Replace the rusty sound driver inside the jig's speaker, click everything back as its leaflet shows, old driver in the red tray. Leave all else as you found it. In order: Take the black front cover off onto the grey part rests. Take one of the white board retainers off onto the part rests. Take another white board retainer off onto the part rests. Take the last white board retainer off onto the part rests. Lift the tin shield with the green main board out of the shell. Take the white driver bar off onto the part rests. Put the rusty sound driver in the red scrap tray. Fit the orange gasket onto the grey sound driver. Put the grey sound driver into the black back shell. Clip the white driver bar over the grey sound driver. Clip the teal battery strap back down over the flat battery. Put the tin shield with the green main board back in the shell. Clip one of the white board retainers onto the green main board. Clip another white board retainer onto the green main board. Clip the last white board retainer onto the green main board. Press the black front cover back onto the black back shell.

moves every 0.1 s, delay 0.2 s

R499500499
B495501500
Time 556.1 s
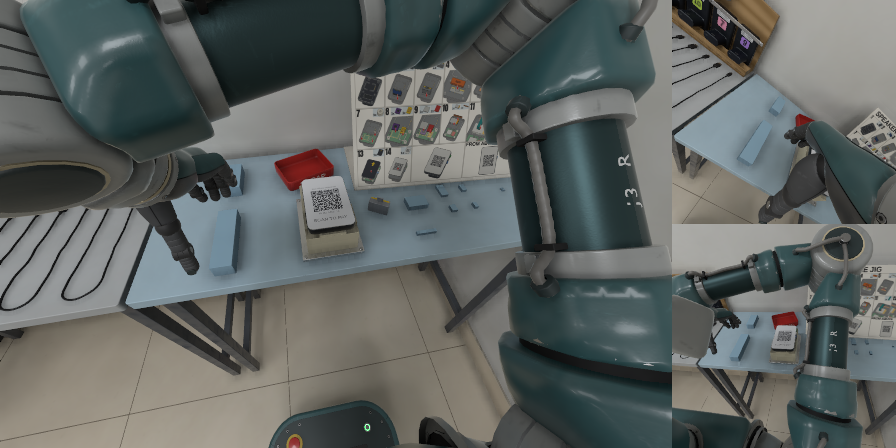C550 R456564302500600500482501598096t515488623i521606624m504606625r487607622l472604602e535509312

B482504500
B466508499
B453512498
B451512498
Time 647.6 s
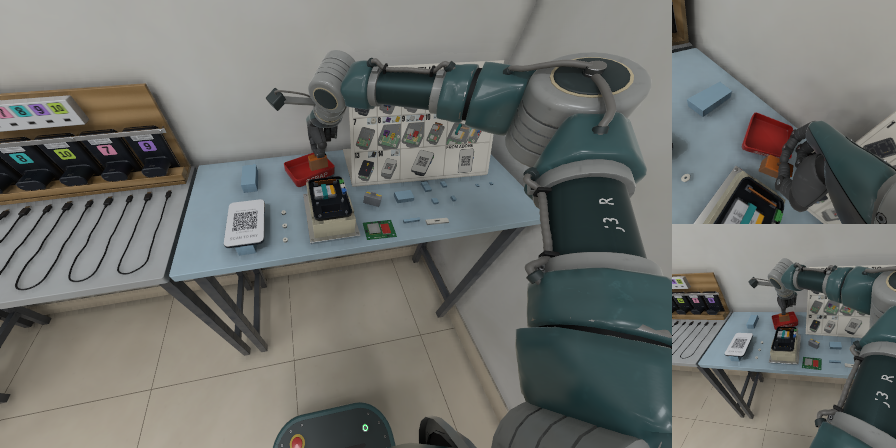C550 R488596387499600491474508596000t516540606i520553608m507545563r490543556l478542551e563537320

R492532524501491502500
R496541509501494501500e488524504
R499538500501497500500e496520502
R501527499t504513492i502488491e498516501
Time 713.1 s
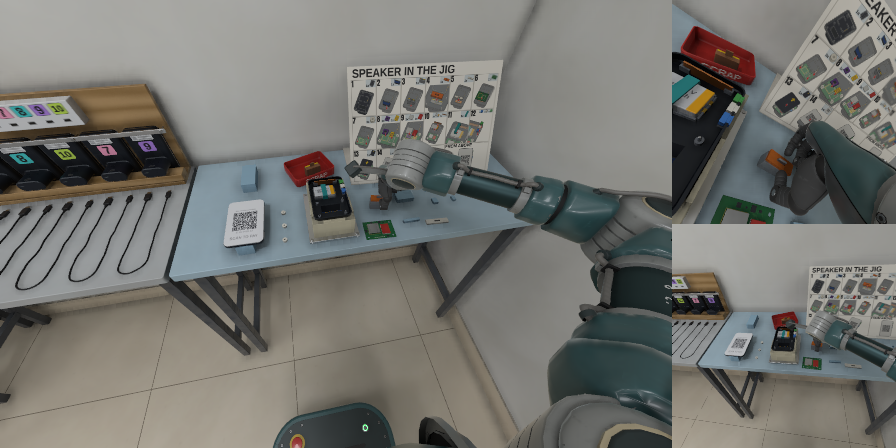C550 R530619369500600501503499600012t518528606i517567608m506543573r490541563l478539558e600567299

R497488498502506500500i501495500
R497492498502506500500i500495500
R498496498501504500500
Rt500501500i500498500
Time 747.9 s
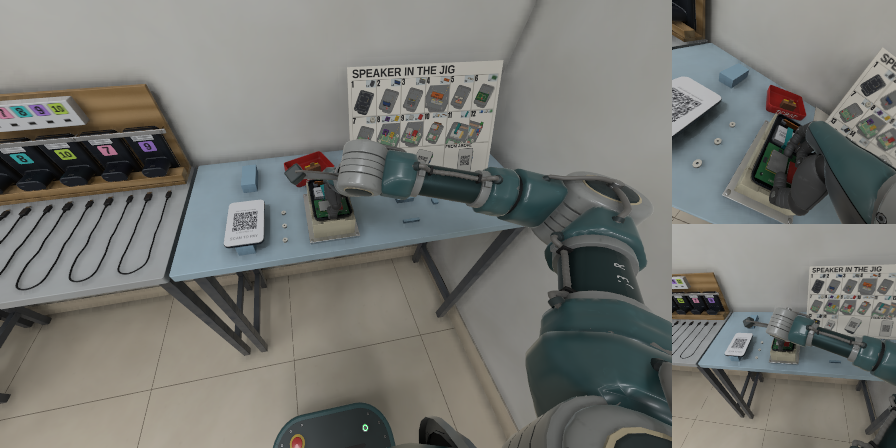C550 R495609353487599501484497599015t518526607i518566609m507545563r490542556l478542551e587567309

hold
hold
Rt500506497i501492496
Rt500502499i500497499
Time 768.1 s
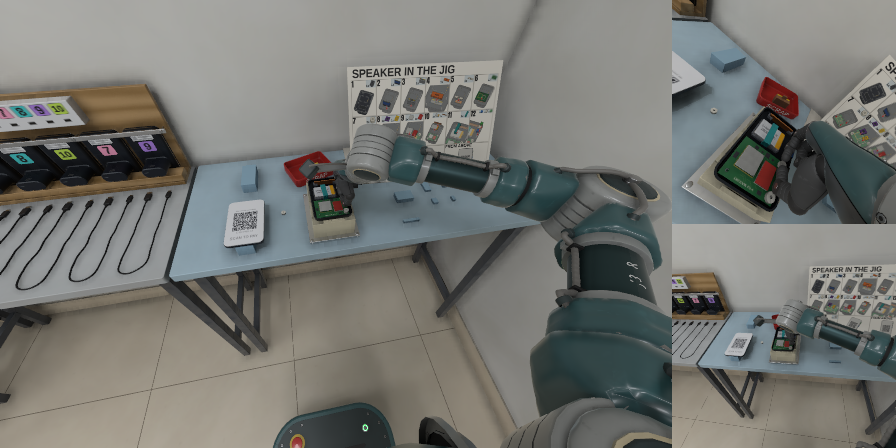C550 R504609360500600500476500597001t518534606i519556608m507544568r490541561l478540555e589565309

Rt500497500i500504500m500500501
Ri500504500m500500502r500500502l500500502
Rt499500500m500500505
Rm500500505r500500503
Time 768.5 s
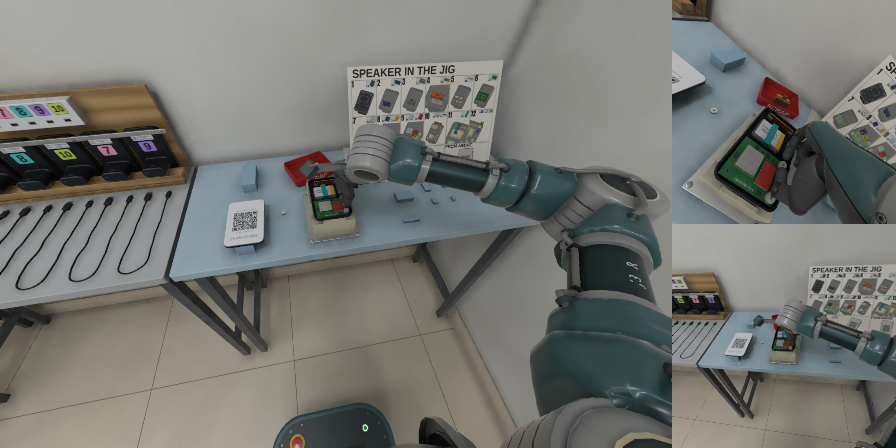C550 R504609360500600500476500597006t518531606i518560608m507544568r490541561l478540555e589565308

R500496499l500500502
R500494498m500500502r500500502
R499494498r500500502
R499498497l501499501
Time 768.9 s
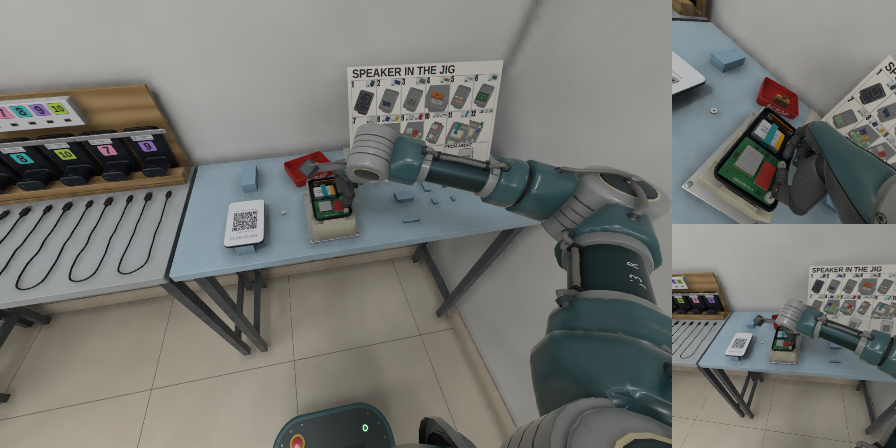C550 R504609360500600500476500597006t517531606i518562608m507543573r490541564l478540558e589564308

R499500498r500499501
Rt500503500i500497500r500499501l501499501
Rt500505500i500495500
Ri500495500
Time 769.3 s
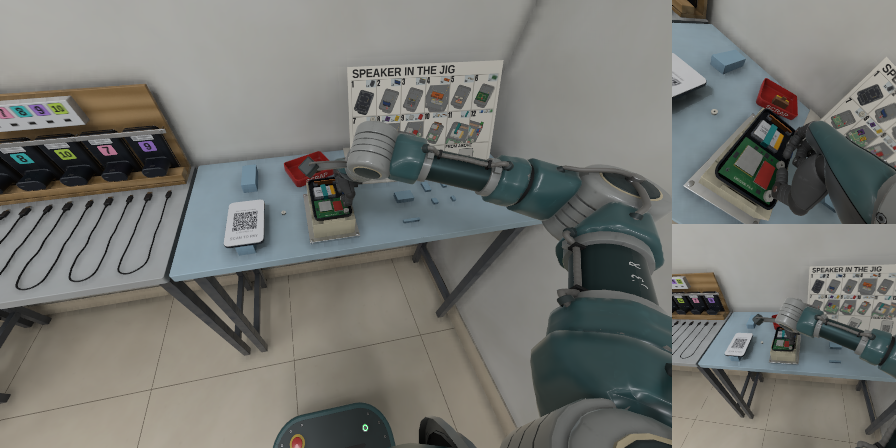C550 R504608359500600500476500597006t517531606i518562608m507543574r490541566l479539559e589564308

Ri500495500
Ri501495500
Rt500501500i501495500
Rt500502500i501495499
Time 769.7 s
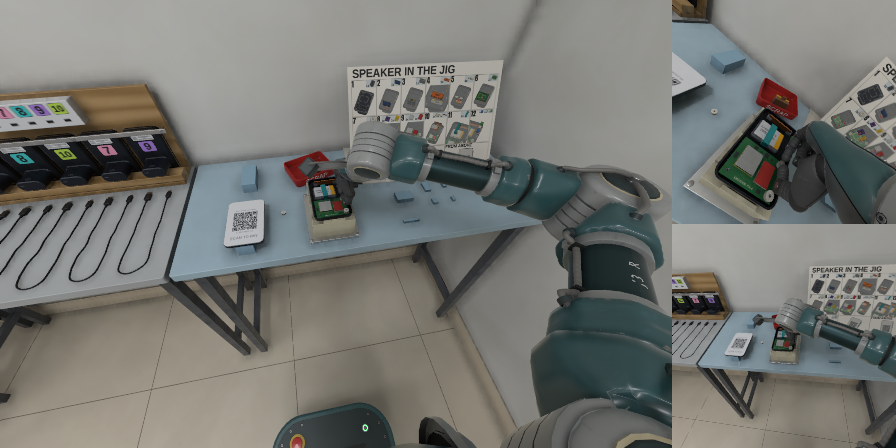C550 R504608359500600500476500597000t517536606i518556608m507543574r490540566l479539560e589564308

Rt500503500
Rt500504500
R499502499t500504500
R499504499t500504500
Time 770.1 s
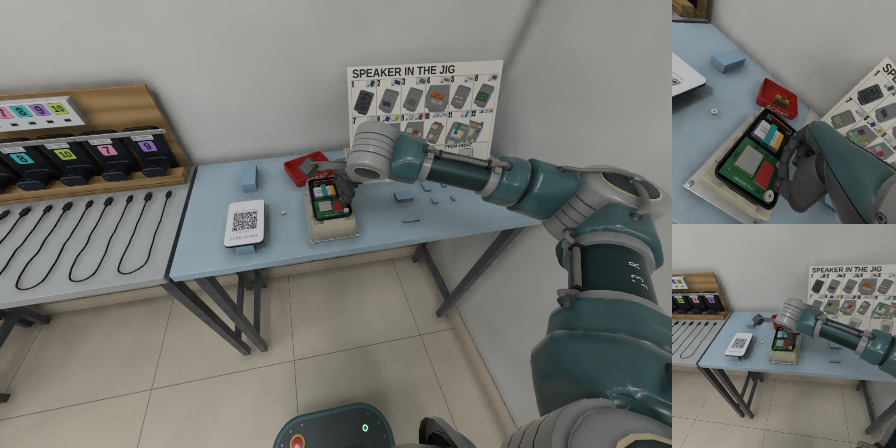C550 R504608359500600500476500597000t517538606i519551608m507543574r490540566l479539560e589564308

R499507499t500501499i500497499r500500499l500500499
R499510499t501505496i501493496m500500498r500500498l500500498
R499514499t503514490i503486490m500500497r500500497l500500497
R500517498t504522485i505480485m500500497r500500497
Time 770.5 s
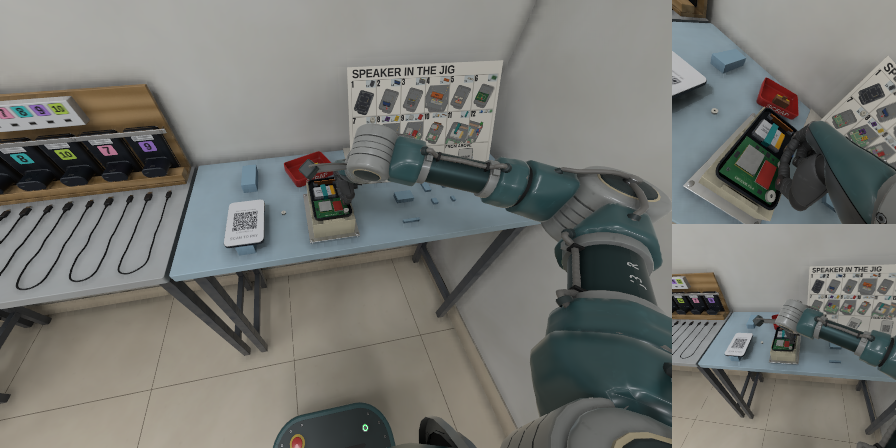C550 R504609360500600501476499597000t517540606i519551607m507543574r490540566l479539559e589565309

R500516498i505480485m500500497r500500497l501501497
Rm500500497r500500497
R500511498m500500497r500500497l501501498
R500506498m500500497r500500497l500500498
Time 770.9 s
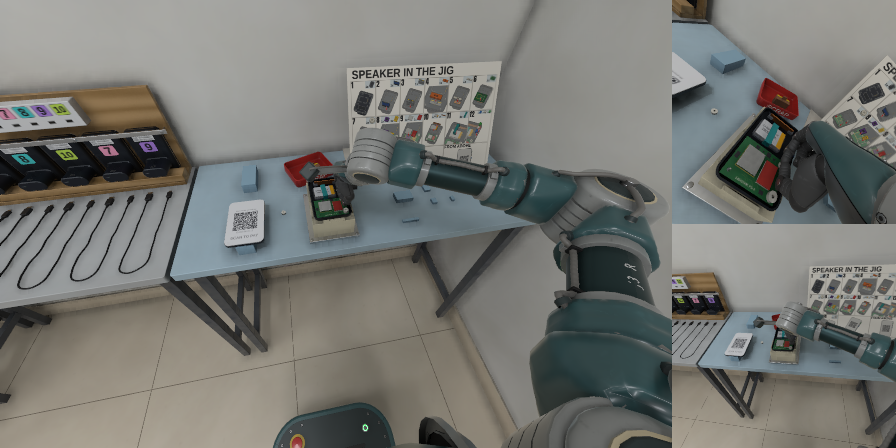C550 R503610361499600502476498597000t517540604i520550606m507543570r490540562l479540556e589566309

R500501498m500500497l500500498
R500495498i504481485r500500498
R500491498t503515490i503488490m500500501r500500501l500500501
R499486498t501501497i500502497m499501504r500500502l501499502
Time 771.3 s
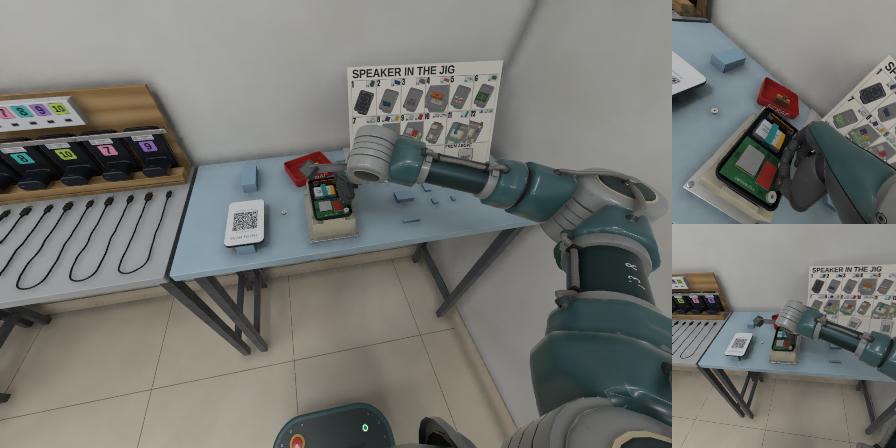C550 R504609360500600500476500597000t517540605i519550607m507544566r490540559l479540553e589565309

R499484498t501491502i498512501m499500505r499501505l500499505e500489501
R499485498t501489503i498513502m500500503r500501505e502490500
R499490499t500491503m500500502r500500504l500500503
Rt500496500m500500502r500500502l500500502
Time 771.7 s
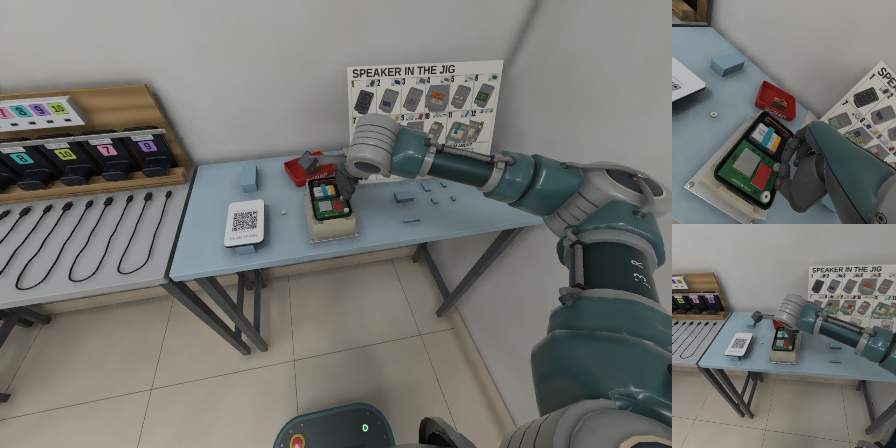C550 R504604359500600500476500597000t518537605i519556606m506544570r490540562l479539556e589563309

Ri500501500r500500502
Rm500500502l500500501
Rm500500502
Rm500500502
hold
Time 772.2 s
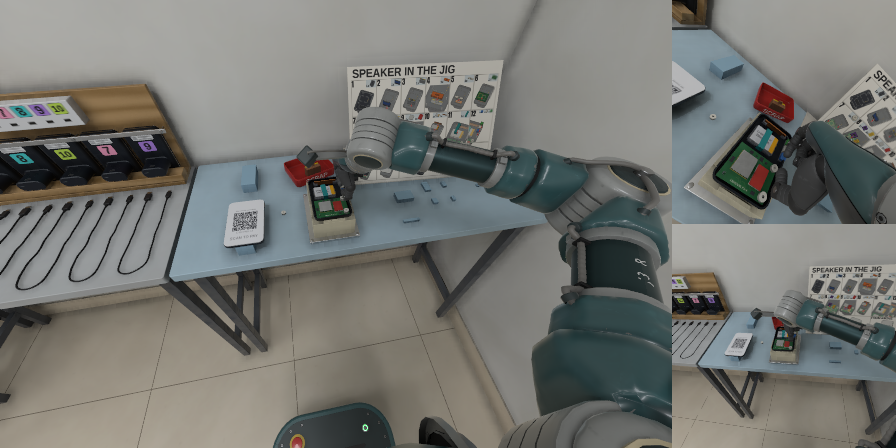C550 R504603359500600500476500597008t518531607i518564608m506543573r490540566l478539559e589561309

R491500499500498500500
R475500501500495500500
R459501503500493500500
R450501504500491500500
R447502503500490500500
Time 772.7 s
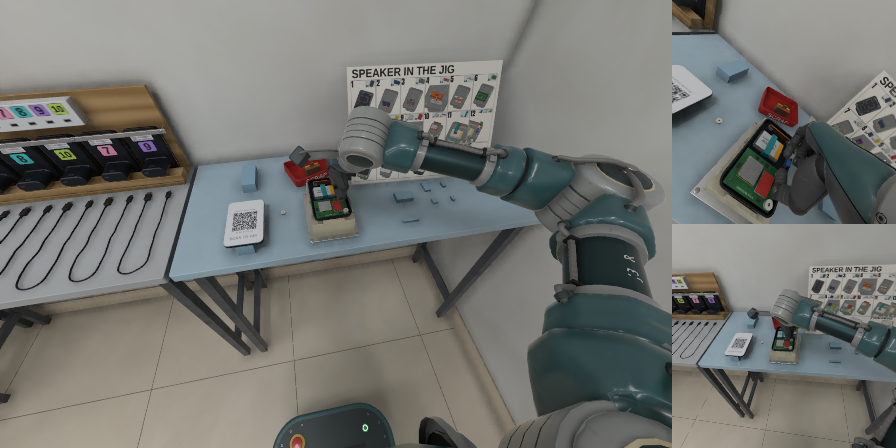C550 R498603360500600500472500596008t518531607i518564608m506543574r490540566l478539559e586562311

R446502503500490500500e460500518
R448505503500490500500
R451510504501490500500
R464522502501491500500
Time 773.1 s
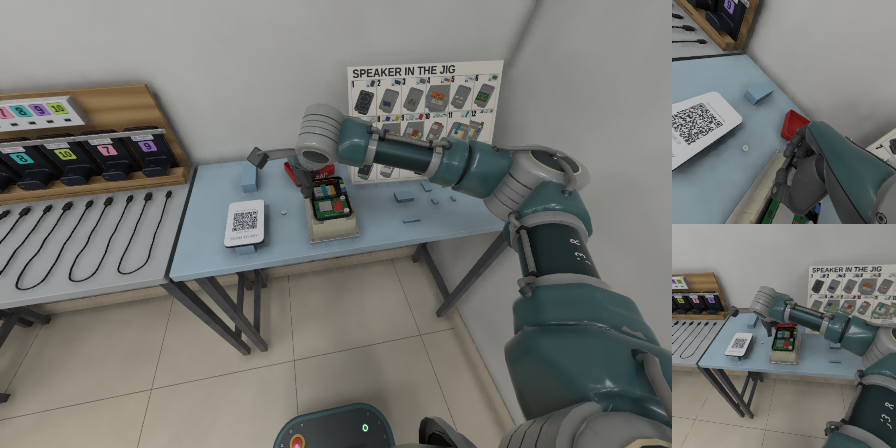C550 R477604362500600499459501591008t518531607i518564608m506543574r490540566l478539559e570563319

R481534501501494500500
R496537500
R500531499
R500519499
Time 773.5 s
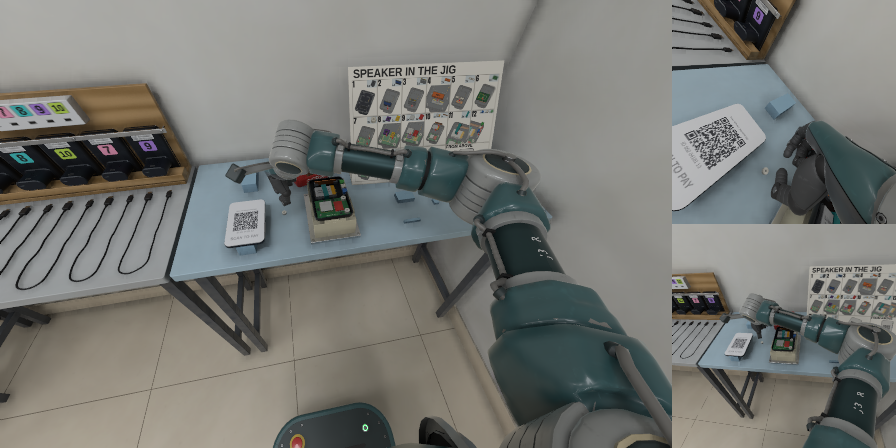C550 R466614363501600500450501586008t518531607i518564608m506543574r490540566l478539559e559567322

R499509498
hold
hold
hold
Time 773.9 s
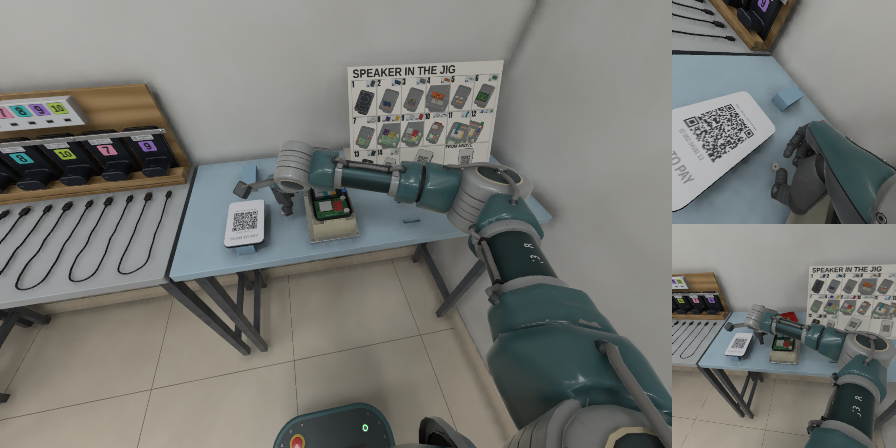C550 R465621363500600500450500586008t518531607i518564608m506543574r490540566l478539559e559572321

hold
R499508499e500501500
R498515499
R498516500
R499511499
R500506499
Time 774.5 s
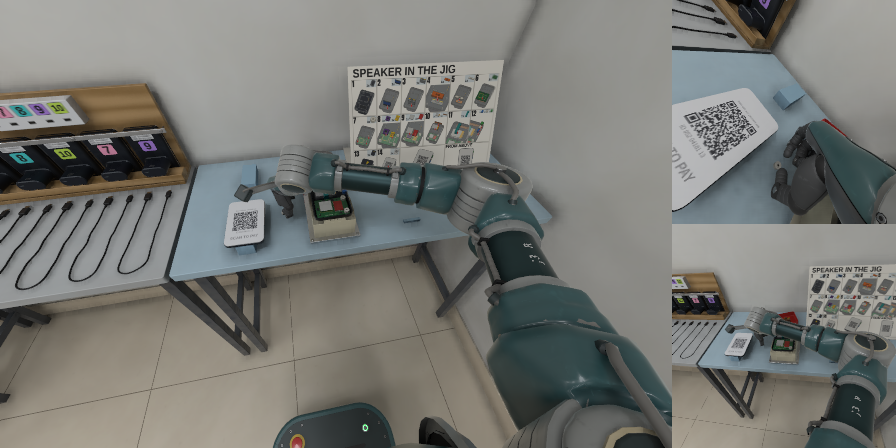C550 R465624363500600500450500586008t518531607i518564608m506543574r490540566l478539559e559572321

hold
hold
Rt500503500i500497500
Rt500505500i501495500
Ri501495500
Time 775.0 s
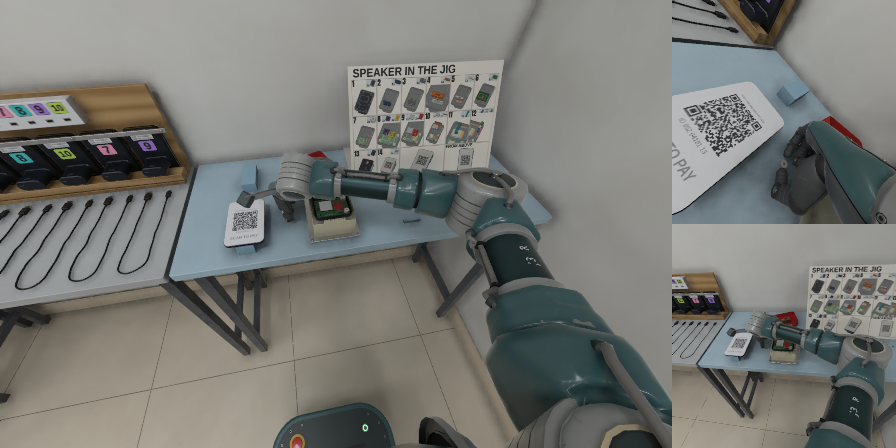C550 R465627363500600500450500586008t518531607i518564608m506543574r490540566l478539559e559574321

Ri501495500
Ri500495500
Rt500501500i500497500
Rt500499499i500498499
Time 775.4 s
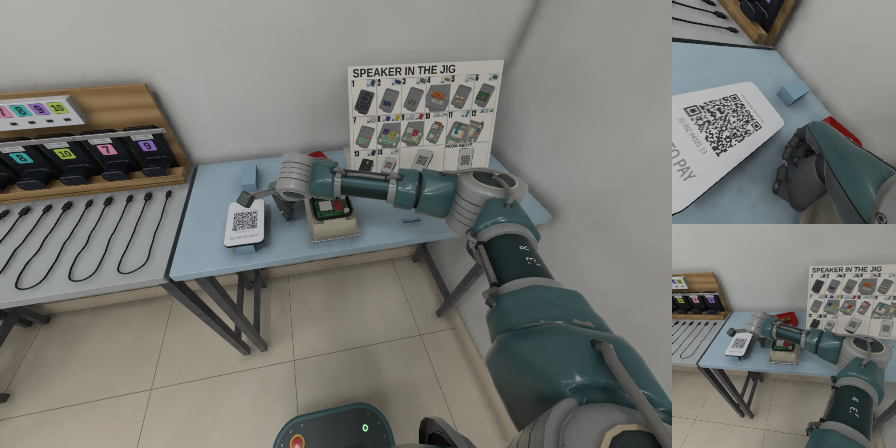C550 R465627363500600500450500586000t518535607i519558608m506543574r490540566l478539559e559574321

Rt500501497i500497497m500500497r500500497l501500498
hold
Rt501504498i501496498m500500497l501500497
Rt501505498i501495498m500500497r500500497
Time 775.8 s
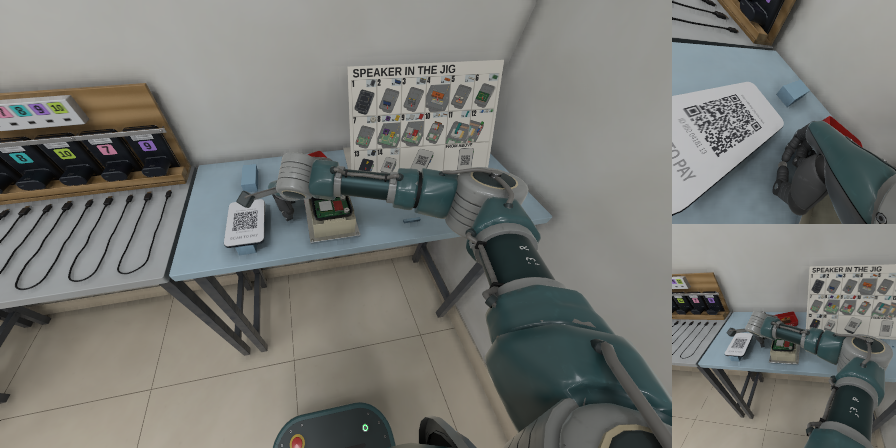C550 R465627363500600500450500586001t517534606i519556608m506544573r490540565l479539558e559574321

Rt500505499m500500497l500500498
Rm500500497r500500497l500500498
Rt500505498m500500497r500500497l500501498
R499495499
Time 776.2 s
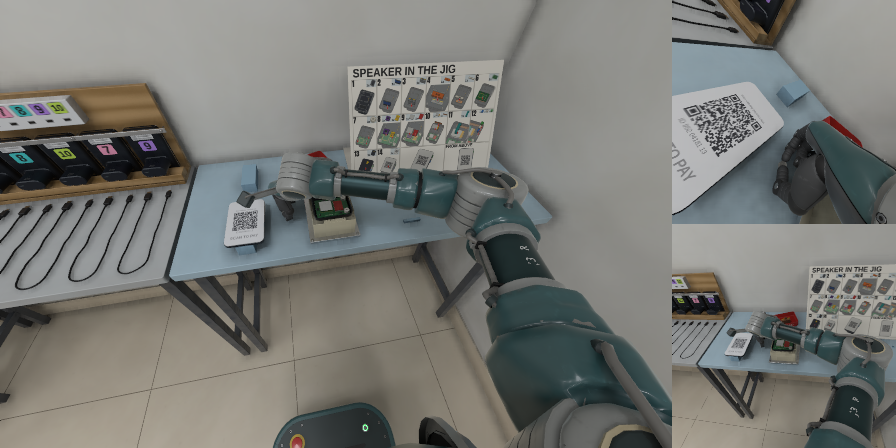C550 R465627363500600500450500586000t518535606i519556608m506544569r490540561l479539556e559574321

R499485499m500500497r500501497l500501498
R499470499
R500455499m500500497l500501498
R507451494m500501498r499501498e508474502
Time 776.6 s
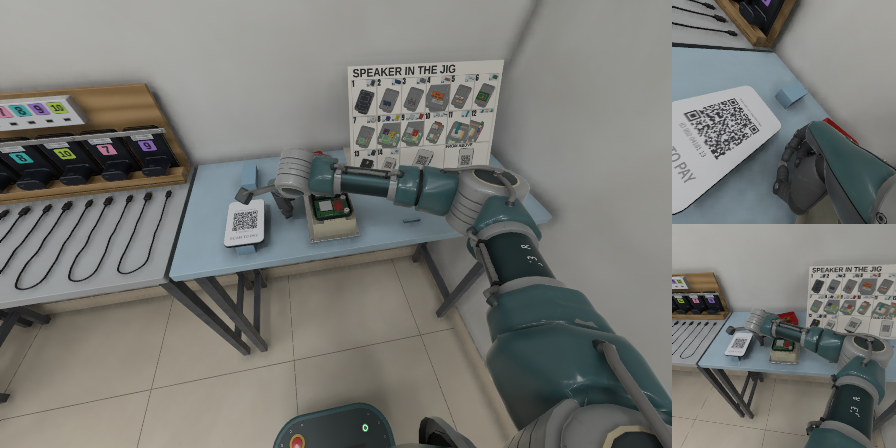C550 R465623363500600500450500586000t518535606i519556608m506544566r491541558l479540553e559573321

R519456485
R534471476
R544485470
R546494469499500500500r500502499l500501499
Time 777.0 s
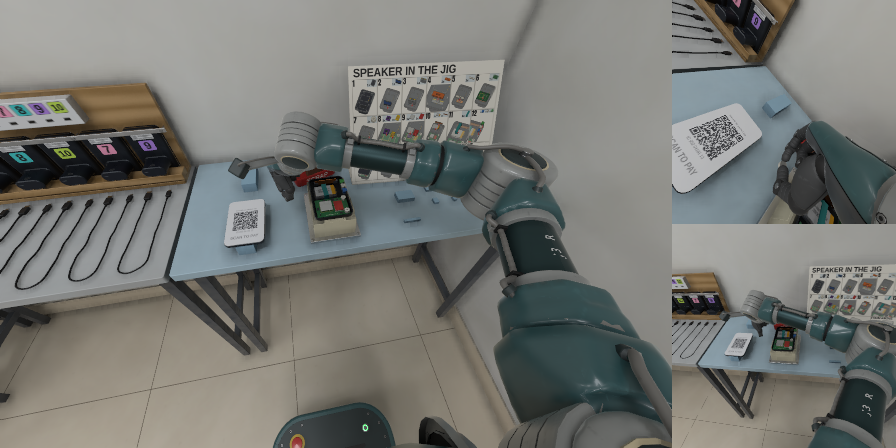C550 R470606359500600500450500586001t518535606i519556608m506545563r490542556l478541552e563564321

R542499471
R531503478
R518509486
R507510494e509502494
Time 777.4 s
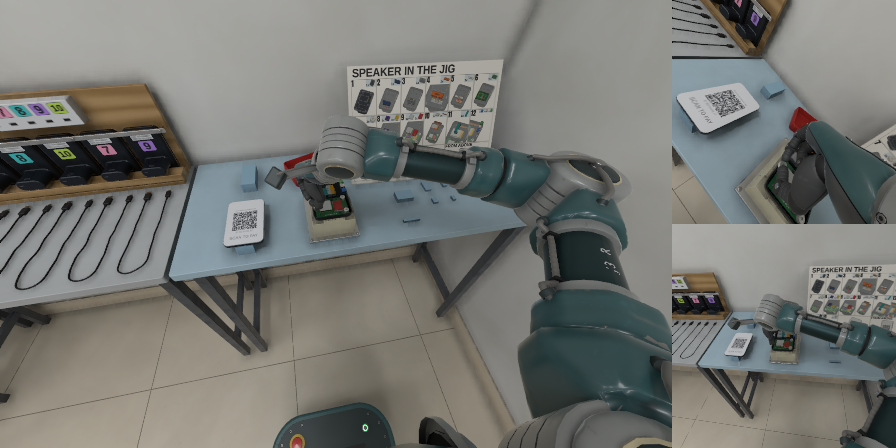C550 R487603348500600500450500587001t518535606i519556608m506545563r490543555l478542551e580563314

R501506498e503499498
hold
hold
hold
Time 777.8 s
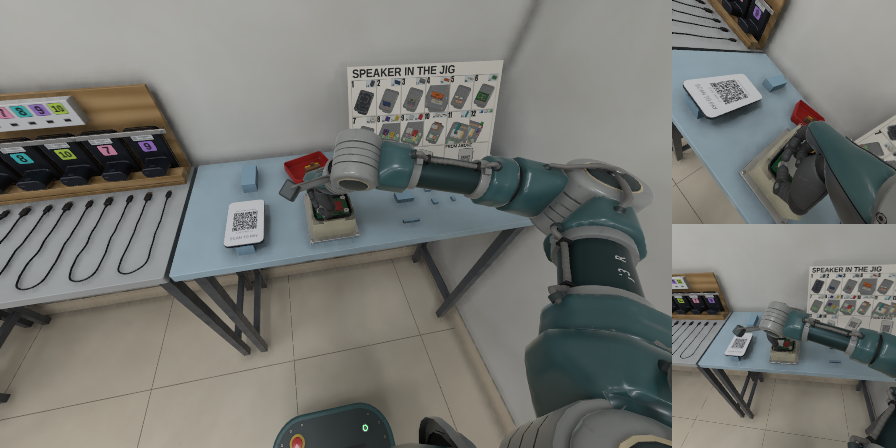C550 R491606346500600500450500586001t518535606i519556608m506545563r490543555l478542551e585564311

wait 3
R499504499
R499508499
R499509499
R499506499501500500500
hold
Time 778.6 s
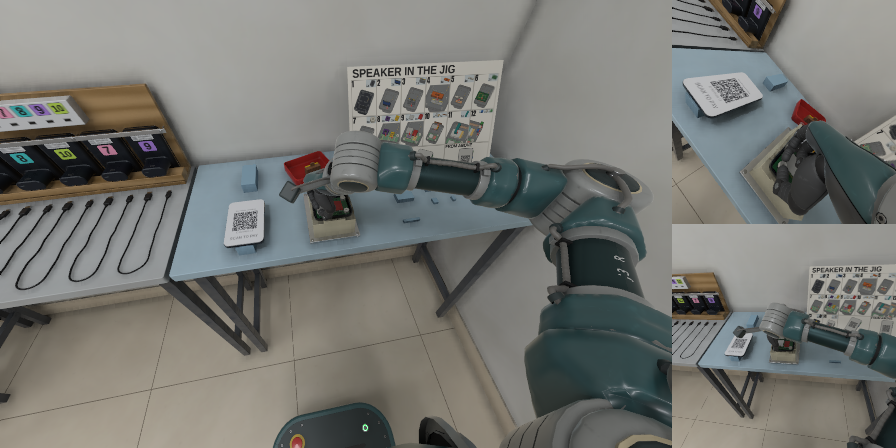C550 R491608346500600500450500586001t518535606i519556608m506545563r490543555l478542551e585564311

hold
hold
Rt501507497i501493496r500499501l501499501
R499500499t501508496i501492496m500500501
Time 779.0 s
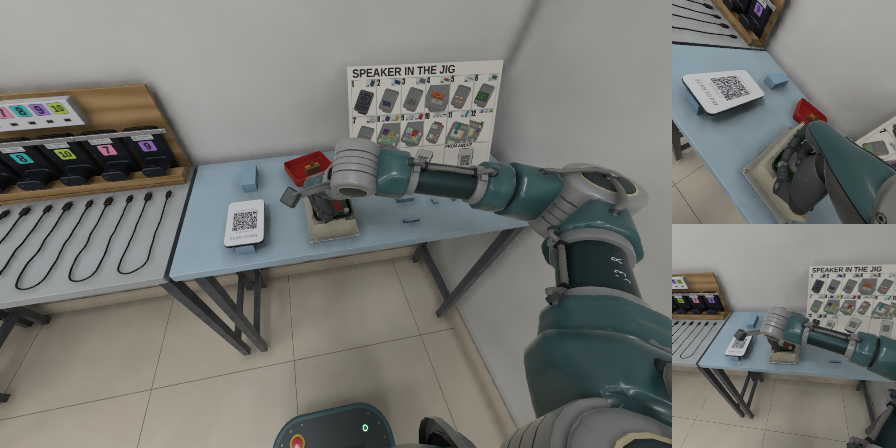C550 R490609346500600500450500586001t518535606i519556608m506545563r490543555l478542551e585565311

Rt500503499i500497499r500500501l500500501
Rt500499500i500501500m500500499r500501499l500501499
Rt500498500i500502500m500500499
Rt500497500i500503500l500500499
